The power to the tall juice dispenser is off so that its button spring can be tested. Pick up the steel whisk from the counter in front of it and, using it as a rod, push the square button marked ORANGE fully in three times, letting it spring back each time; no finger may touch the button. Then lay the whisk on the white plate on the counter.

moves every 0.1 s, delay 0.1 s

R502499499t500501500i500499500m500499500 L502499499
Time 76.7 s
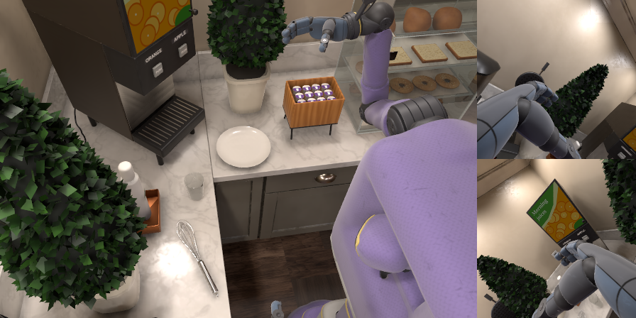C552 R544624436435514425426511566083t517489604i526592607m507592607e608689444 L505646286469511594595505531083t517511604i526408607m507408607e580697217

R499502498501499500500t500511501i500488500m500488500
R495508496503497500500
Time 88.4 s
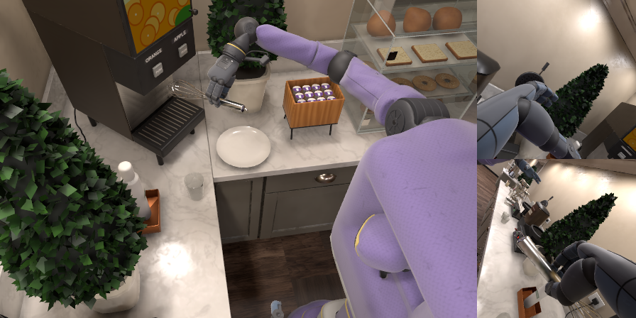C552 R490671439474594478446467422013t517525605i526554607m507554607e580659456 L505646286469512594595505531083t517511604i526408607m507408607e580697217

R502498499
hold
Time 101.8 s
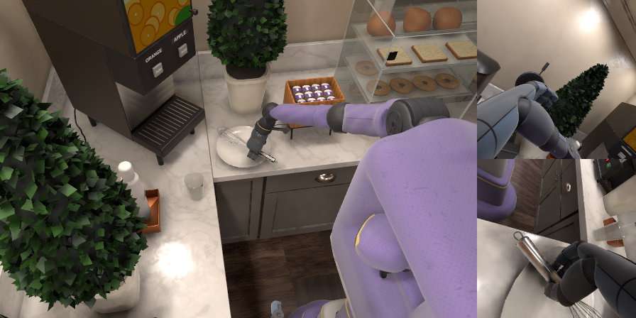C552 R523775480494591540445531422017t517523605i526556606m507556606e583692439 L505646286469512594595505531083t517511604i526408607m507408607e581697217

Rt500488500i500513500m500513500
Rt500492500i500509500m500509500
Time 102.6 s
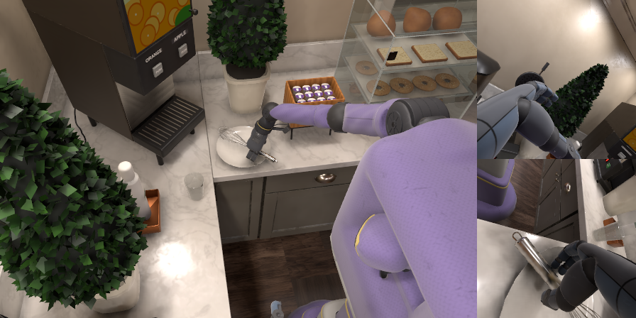C552 R523775480494591540445531422039t517513606i526567606m507567606e583692439 L505646286469512594595504531083t517511604i526408607m507408607e581697217

R504479492
R505473490
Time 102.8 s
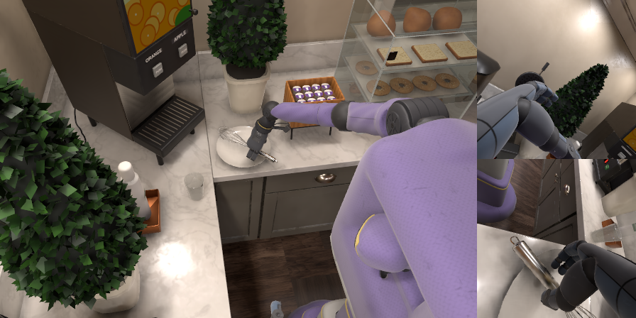C552 R523773478494591540445531422039t517513606i526567606m507567606e586691441 L505646286469512594595504531083t517511604i526408607m507408607e581697217

R506467487
R507464486
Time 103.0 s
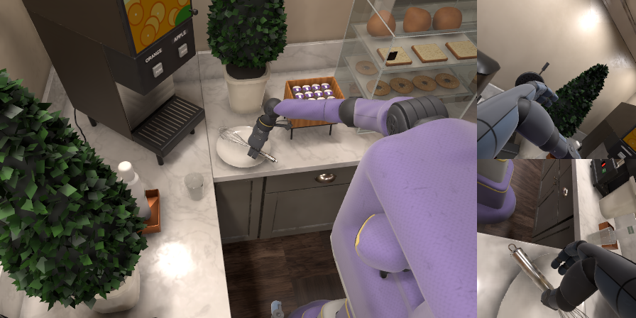C552 R524766476494591540445531422039t517513606i526567606m507567606e593690443 L505646286469512594595505531083t517511604i526408607m507408607e581697217

R508465487
R508469489
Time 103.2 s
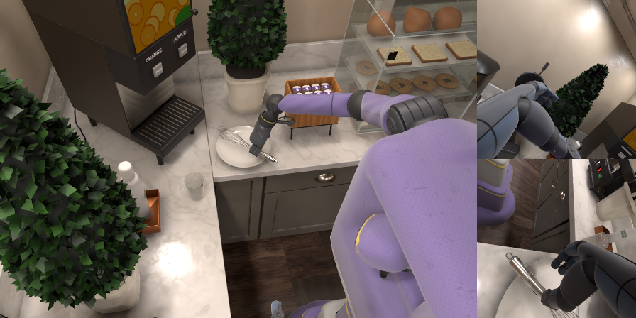C552 R525758473494591540445531422039t517513606i526567606m507567606e599686446 L505646286469512594595505531083t517511604i526408607m507408607e581697217

R507474491
R506479494
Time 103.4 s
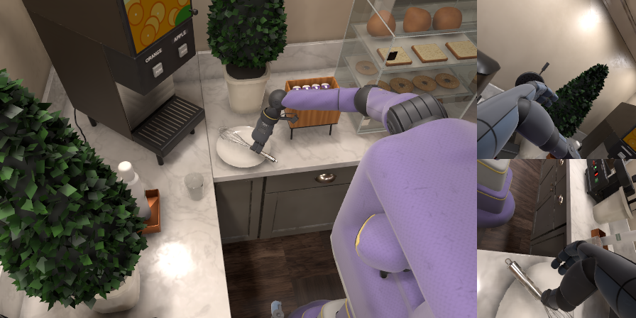C552 R526752470494591540445530422039t517513606i526567606m507567606e604683448 L505646286469512594595505531083t517511604i526408607m507408607e581697217

R505484495
R503489496
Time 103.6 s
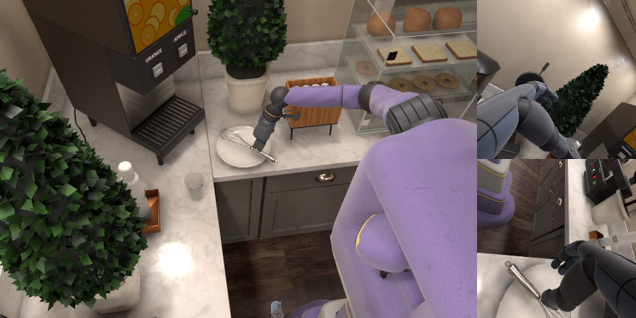C552 R527748469494591540445530422039t517513606i526567606m507567606e606681450 L505646286469512594595505531083t517511604i526408607m507408607e581697217

hold
hold
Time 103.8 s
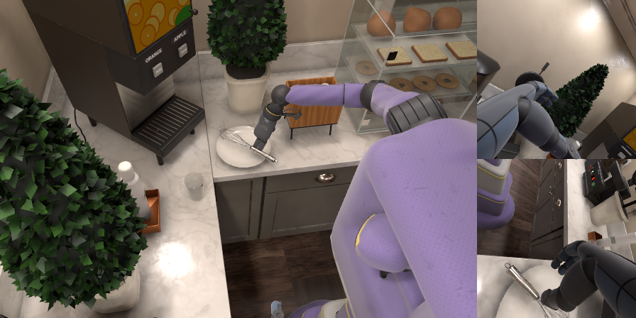C552 R528746469494591540445530422039t517513606i526567606m507567606e608680450 L505646286469512594595505531083t517511604i526408607m507408607e581697217

hold
hold
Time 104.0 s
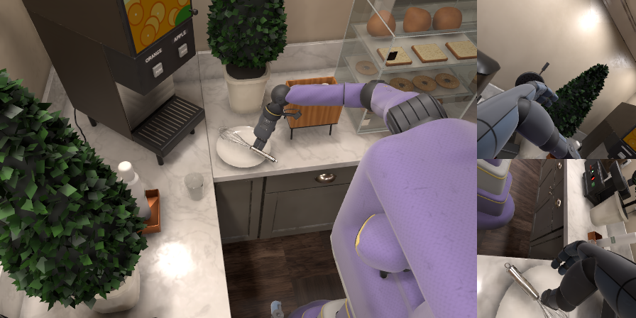C552 R528746469494592540445530422039t517513606i526567606m507567606e608680450 L505646286469512594595505531083t517511604i526408607m507408607e581697217

hold
hold
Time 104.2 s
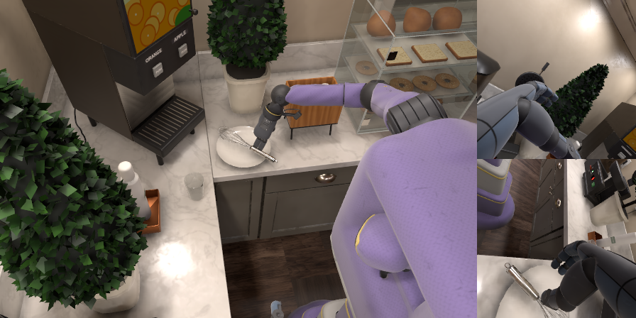C552 R528747469494592540445530422039t517513606i526567606m507567606e608680450 L505646286469512594595505531083t517511604i526408607m507408607e581697217

hold
hold
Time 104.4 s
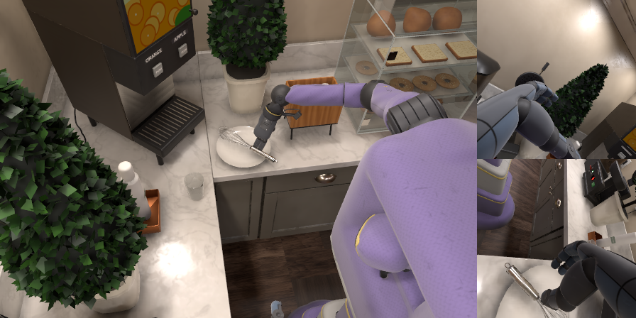C552 R528747469494592540445530422039t517513606i526567606m507567606e608680450 L505646286469512594595505531083t517511604i526408607m507408607e581697217

hold
hold
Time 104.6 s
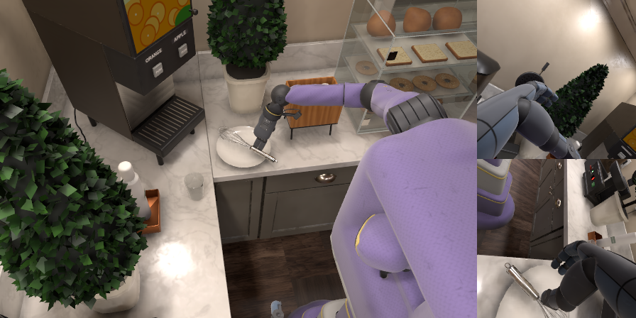C552 R528747469494592540445530422039t517513606i526567606m507567606e608680450 L505646286469512594595505531083t517511604i526408607m507408607e581697217

hold
hold
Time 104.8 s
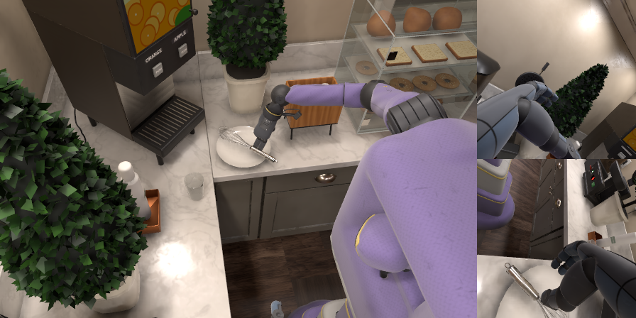C552 R528747469494592540445530422039t517513606i526567606m507567606e608680450 L505646286469512594595505531083t517511604i526408607m507408607e581697217

hold
hold
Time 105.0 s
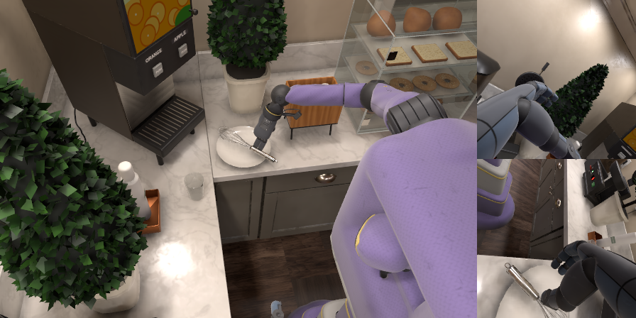C552 R528747469494592540445530422039t517513606i526567606m507567606e608680450 L505646286469512594595505531083t517511604i526408607m507408607e581697217

hold
hold
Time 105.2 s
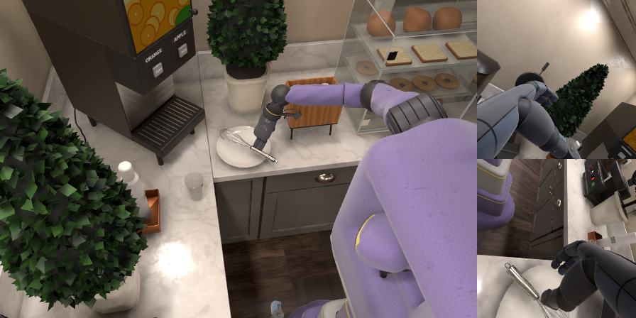C552 R528747469494592540445530422039t517513606i526567606m507567606e608680450 L505646286469512594595505531083t517511604i526408607m507408607e581697217

done
